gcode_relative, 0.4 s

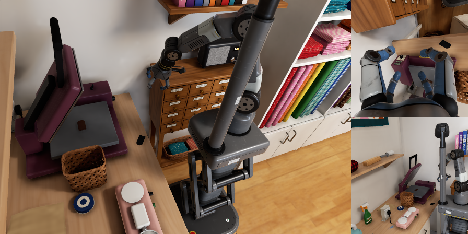R 305 261 276, 38 11 -92, -52 84 -12, 70, tips 0 -46 123, 37 0 123, 0 37 123, -37 0 123. Camera -476 576 925, 61 -35 -71, -39 -91 12

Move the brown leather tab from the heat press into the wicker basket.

G91 G1 X-15.9 Y97.0 Z-30.8 A-1.7 B-10.6 C13.7 S75.4
